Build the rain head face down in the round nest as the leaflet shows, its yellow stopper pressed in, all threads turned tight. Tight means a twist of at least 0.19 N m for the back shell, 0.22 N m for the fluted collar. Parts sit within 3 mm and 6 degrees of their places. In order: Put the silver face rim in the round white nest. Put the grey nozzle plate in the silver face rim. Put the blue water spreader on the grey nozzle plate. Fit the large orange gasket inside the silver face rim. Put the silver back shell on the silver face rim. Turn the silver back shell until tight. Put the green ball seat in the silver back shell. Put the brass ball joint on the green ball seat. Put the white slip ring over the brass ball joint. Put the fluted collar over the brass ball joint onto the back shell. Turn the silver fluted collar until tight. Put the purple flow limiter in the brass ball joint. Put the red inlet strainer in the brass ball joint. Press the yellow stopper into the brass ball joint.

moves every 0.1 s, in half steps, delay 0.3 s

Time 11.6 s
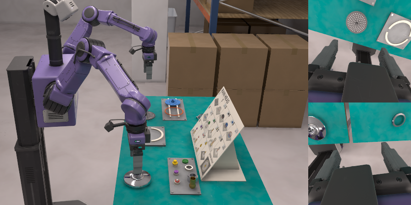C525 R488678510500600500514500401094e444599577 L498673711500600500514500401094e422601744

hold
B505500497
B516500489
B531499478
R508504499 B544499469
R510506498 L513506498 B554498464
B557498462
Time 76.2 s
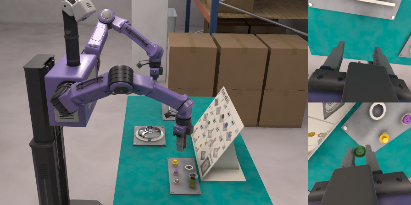C525 R536720606500600500448500414027e473624569 L507700731500600500495500400066e440609766

R412494619502466501500e496476550
R412496619502468501500e498480557
R413498621500468500500e500484561
R414500619500468500500
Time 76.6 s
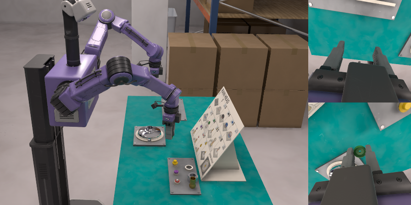C525 R523716625500600500465500406027e471618575 L507700731500600500495500400066e439609766

R420506610502468501500
R429510597502472501500
R447516573502478501500
R465520546
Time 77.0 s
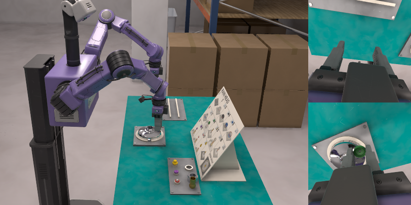C525 R510716644501600499482500402027e471615585 L507700731500600500495500400066e439609766

R482518524500492500500
hold
hold
R499500502
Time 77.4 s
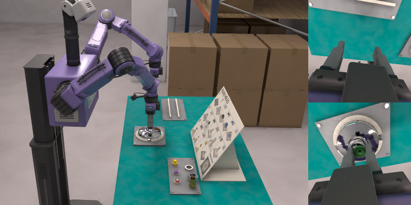C525 R501719655500600500494500400027e471615594 L507700731500600500495500400066e439609766

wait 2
R500504500
R500508500
R500512500
R500512500
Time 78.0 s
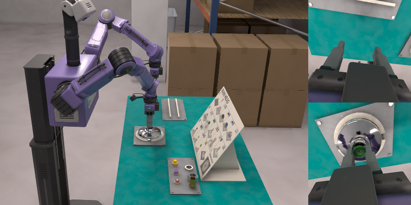C525 R501720656500600500495500400027e471615595 L507700731500600500495500400066e439609766

R500512500
R500510500
hold
hold
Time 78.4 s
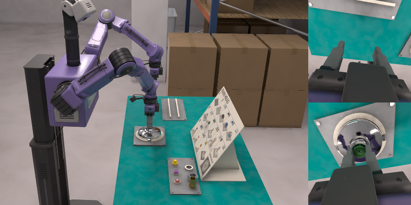C525 R501721656500600500495500400027e472616596 L507700731500600500495500400066e439609766

hold
hold
R500500500500500500512
hold
hold
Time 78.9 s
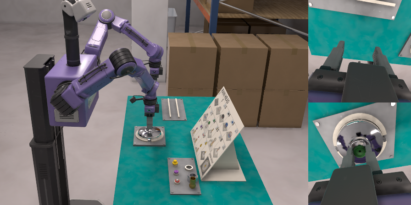C525 R501722656500600500495500400027e472616597 L507700731500600500495500400066e439609766

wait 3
R504484490e499496480
R508468475
R520460443
R531464410
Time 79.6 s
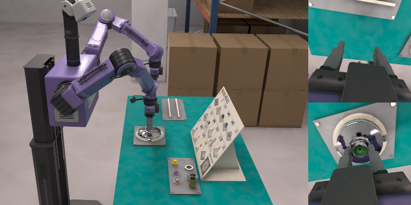C525 R501722657500600500495500400039e472616597 L507700731500600500495500400066e439609766

R539474385e484492403
R544484371e483500395
R546492365e482508396
R548496364e479512402
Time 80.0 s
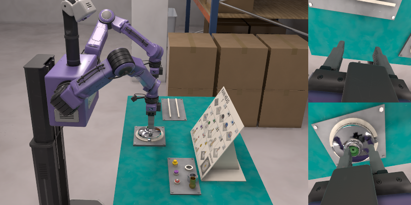C525 R503717650500600500495500400039e471614589 L507700732500600500495500400066e439609766

R548498364e477516408
R548500364e474520411
R548500364e473524418
R548502364e472526422
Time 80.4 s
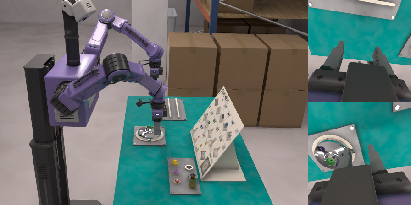C525 R510715629500600500495500400039e467615572 L507700731500600500495500400066e439609766

R548500364e473528428
R548500364e474530435
R548500364e476532442
R548500364e478532449
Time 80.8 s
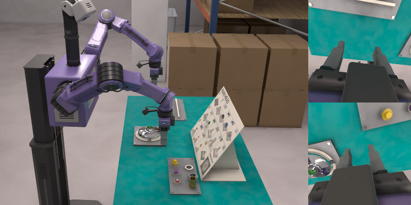C525 R518715607500600500495500400039e463618559 L507700731500600500495500400066e439610766

R549502365e483534456
R552500365e489536464
R553502366
R559500371
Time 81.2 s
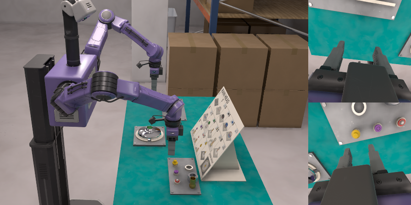C525 R525715585500600500495500400039e459623549 L507700731500600500495500400066e439610766

R566504388
R569506412
R556516442
R538522469
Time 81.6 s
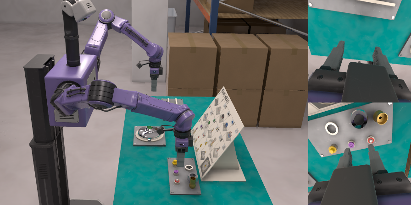C525 R533715564500600500495500400039e458629544 L507700731500600500495500400066e439610766

R519520487
hold
hold
hold
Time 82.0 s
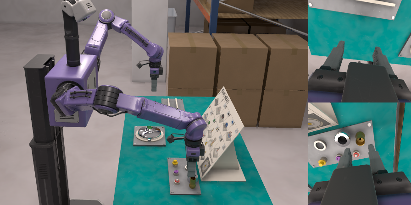C525 R542717552500600500495500400039e463635546 L507700731500600500495500400066e439610766

R502500501
hold
R502502501
R506512500
R508524499
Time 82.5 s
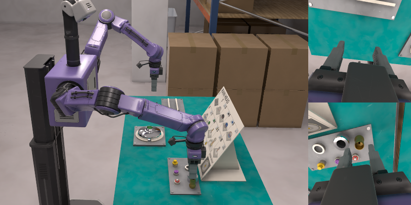C525 R543719551500600500495500400039e464636546 L507700731500600500495500400066e439610766

R508534499
R506538500
R501534498
R500528500e503516497
hold
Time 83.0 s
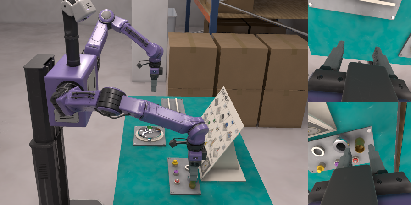C525 R544722551500600500495500400039e466637547 L507700731500600500495500400066e439610766

hold
R500502500
hold
hold
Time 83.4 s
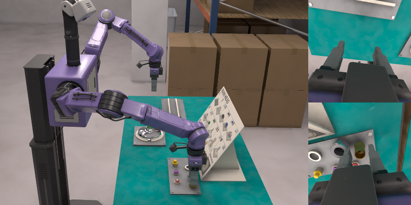C525 R544727551500600500495500400039e467640547 L507700731500600500495500400066e439609766

R500500500500500500461
hold
hold
hold
R500494500
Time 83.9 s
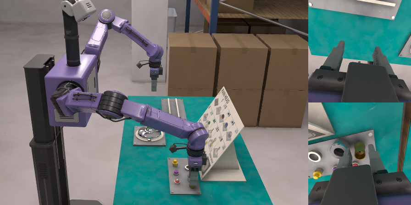C525 R544727551500600500495500400038e467640547 L507700731500600500495500400066e439609766

R500480500
R499454502
R496420502
R484406510
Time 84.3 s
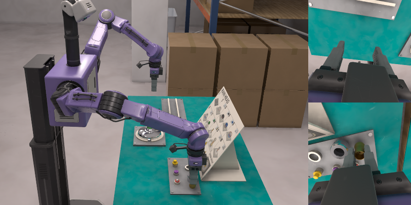C525 R544727551500600500495500400022e467640547 L507700731500600500495500400066e439609766

R465412522e459452480
R446438546
R433464577
R431484607
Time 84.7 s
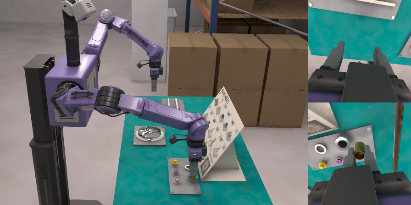C525 R543715552501600500495500400022e464635547 L507700731500600500495500400066e439609766

R432494626e481458510
R437498639e494462522
R440500644e505464531
R443500644e513464543
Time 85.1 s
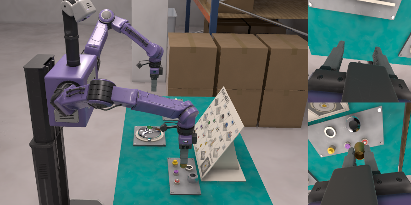C525 R534709564501600499495500400022e457627544 L507700731500600500495500400066e439609766

R445500645e518464553
R445500645e521464561
R445500645e524466566
R445498645e526468573
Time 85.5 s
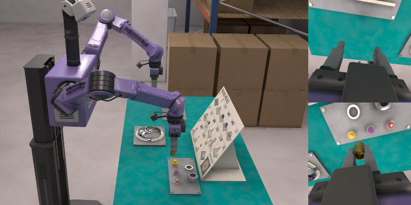C525 R525709587500600499495499400022e457621549 L507700731500600500495500400066e439609766

R446498644e527472579
R447498645e526476586
R447500645e523480592
R446500647e522482596
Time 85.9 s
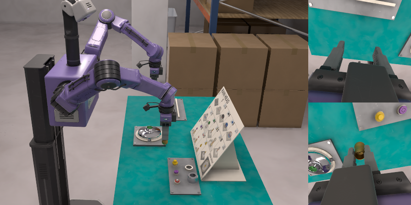C525 R517709610500600499495499400022e461616559 L507700731500600500495500400066e440609766

R446502644e519486599
R448504638e517492600
R452510628e515500595
R462516605
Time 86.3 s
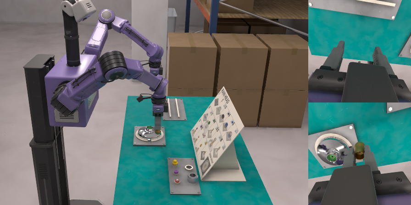C525 R509709633500600499495499400022e465612573 L507700731500600500495500400066e439609766

R472522574
R483520544
hold
hold
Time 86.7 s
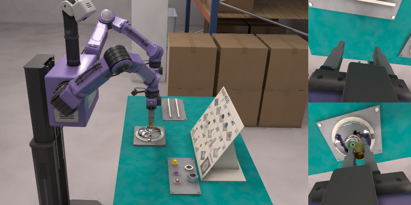C525 R502710653500600499495499400022e468611589 L507700732500600500495500400066e439609766

hold
hold
R500504500
R500508500
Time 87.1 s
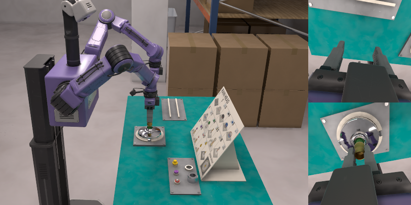C525 R501713656500600500495500400022e469612594 L507700731500600500495500400066e439609766

R500512500
R500512500
R500512500
R500512500
R500512500
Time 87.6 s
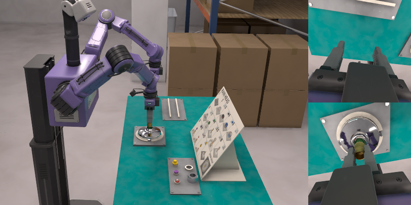C525 R501714657500600500495500400022e469612594 L507700731500600500495500400066e439609766

R500510500
R500508500
hold
R498504499
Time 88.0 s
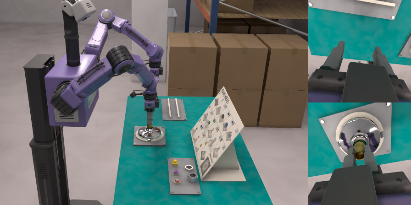C525 R501716657500600500495500400022e470613595 L507700731500600500495500400066e439609766

hold
hold
R500500500
hold
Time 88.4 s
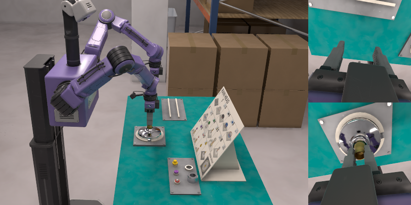C525 R501717657500600500495500400022e470614595 L507700731500600500495500400066e439609766

hold
R500500500500500500515
hold
hold
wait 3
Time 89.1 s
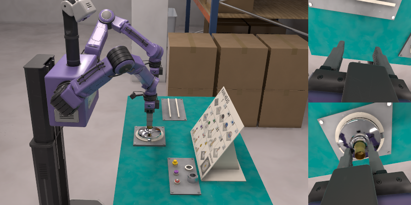C525 R501717657500600500495500400037e470614595 L507700731500600500495500400066e439609766

R500480500500500500513
R502462494
R515452473
R532458448e492490445
R551476417e499502428
R565492395e503514418
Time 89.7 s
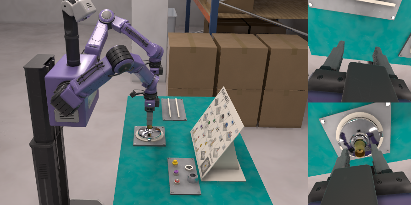C525 R501714656500600500495500400050e469613595 L507700731500600500495500400066e439609766

R573506380
R575512374
R575516374
R575518374e502534428
